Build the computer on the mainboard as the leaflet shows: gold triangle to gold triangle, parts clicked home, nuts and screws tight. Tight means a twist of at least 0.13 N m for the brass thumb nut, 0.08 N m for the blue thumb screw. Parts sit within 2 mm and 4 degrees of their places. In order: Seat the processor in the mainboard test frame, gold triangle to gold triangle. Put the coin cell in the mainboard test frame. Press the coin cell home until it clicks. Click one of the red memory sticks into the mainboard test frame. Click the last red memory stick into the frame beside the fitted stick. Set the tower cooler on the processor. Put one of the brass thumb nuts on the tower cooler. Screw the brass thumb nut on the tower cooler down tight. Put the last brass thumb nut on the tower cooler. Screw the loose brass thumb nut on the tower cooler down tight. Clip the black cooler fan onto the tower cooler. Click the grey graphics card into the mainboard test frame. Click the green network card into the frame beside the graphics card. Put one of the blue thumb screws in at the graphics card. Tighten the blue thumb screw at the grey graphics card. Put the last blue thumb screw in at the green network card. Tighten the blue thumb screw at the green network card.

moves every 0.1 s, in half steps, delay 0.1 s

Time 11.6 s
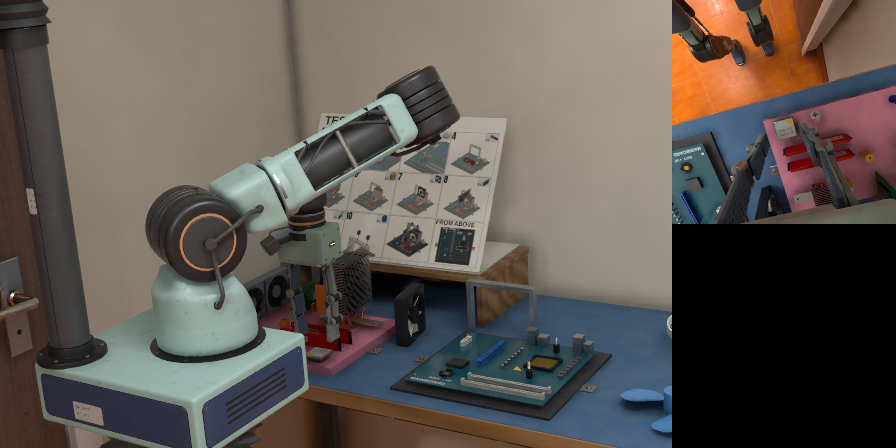C516 R478665688500600500417500556054e523562620

hold
hold
R499512502
R499524502
R500528504
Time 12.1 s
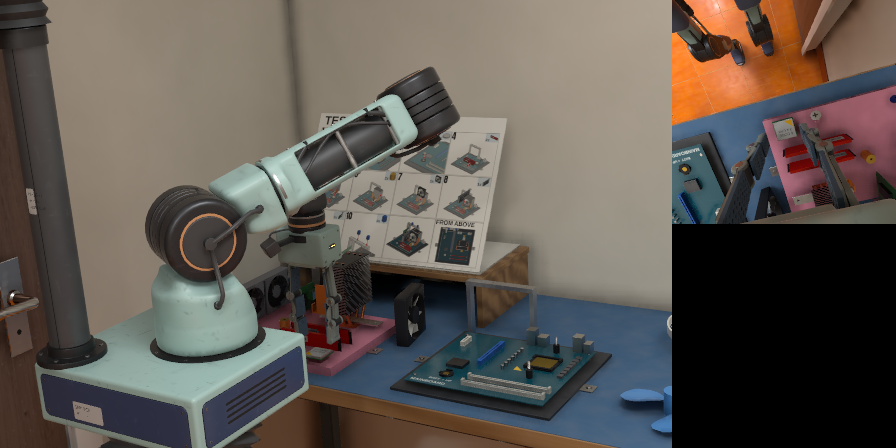C516 R478668688500600500417500556054e523563621

R501526503
R500522500
R499516502
R499508502
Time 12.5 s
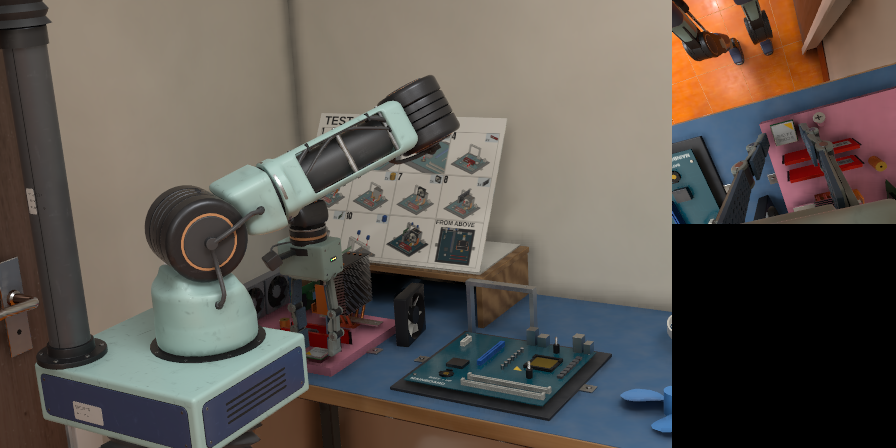C516 R478672689500600500417500556054e523566623

hold
hold
R501500498499500502479
hold
hold
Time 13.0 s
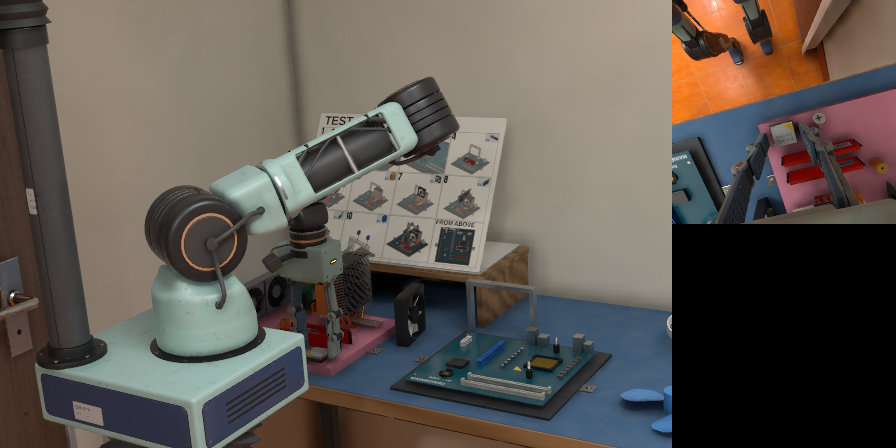C516 R478673688500600499417500556049e523566623

hold
hold
hold
R505486498e504496491
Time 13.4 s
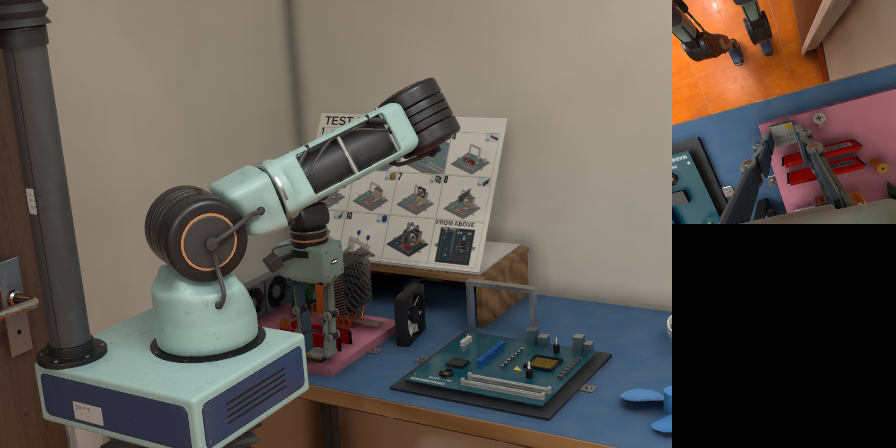C516 R478673688499600499417500556036e523566623

R518470495e508488479
R547466490e518486460
R579472481
R596480476
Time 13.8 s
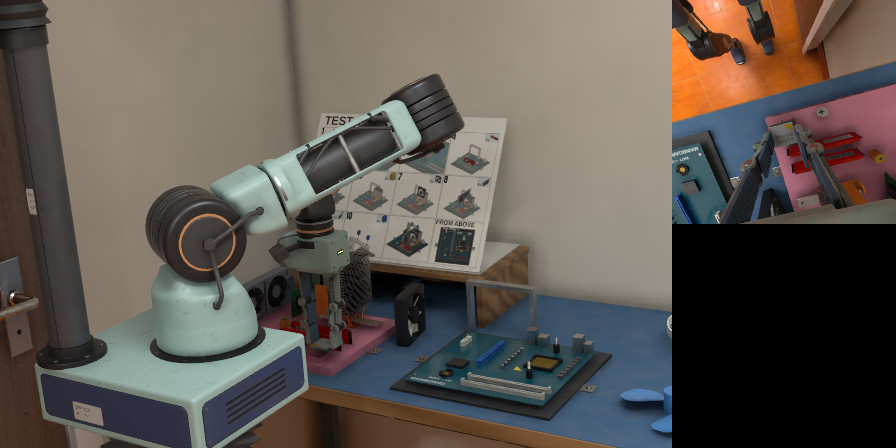C516 R486667687500600500417500556036e527564614

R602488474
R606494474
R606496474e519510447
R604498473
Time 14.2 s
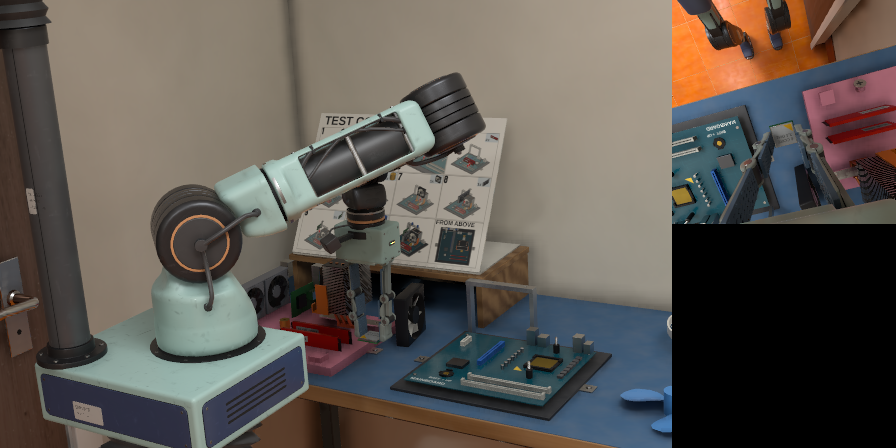C516 R508665681499600500417499556036e531564601

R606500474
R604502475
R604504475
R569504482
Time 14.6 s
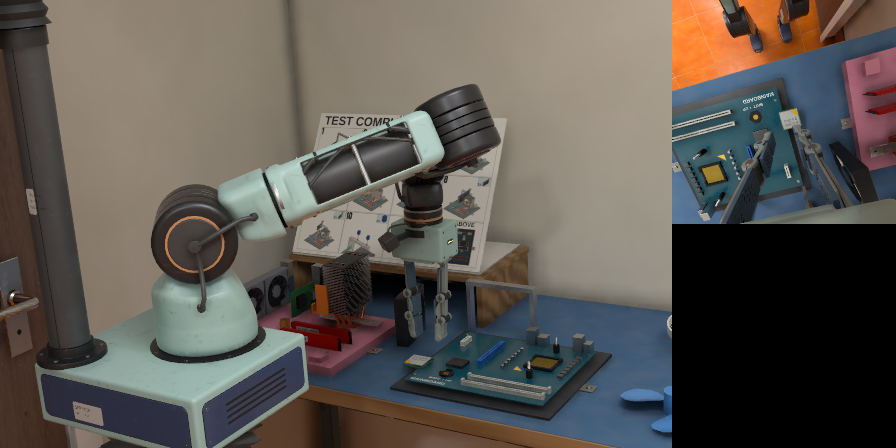C516 R532665675499600499417499556033e534566592

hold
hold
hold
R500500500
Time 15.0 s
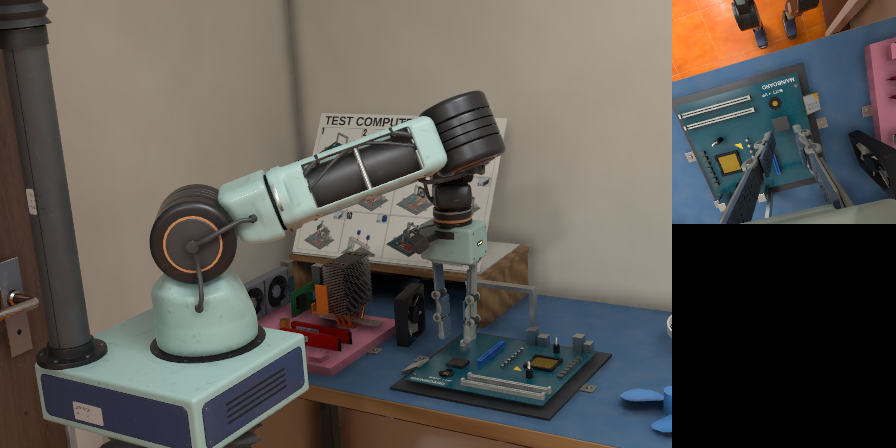C516 R537665674499600499417500556033e534567591

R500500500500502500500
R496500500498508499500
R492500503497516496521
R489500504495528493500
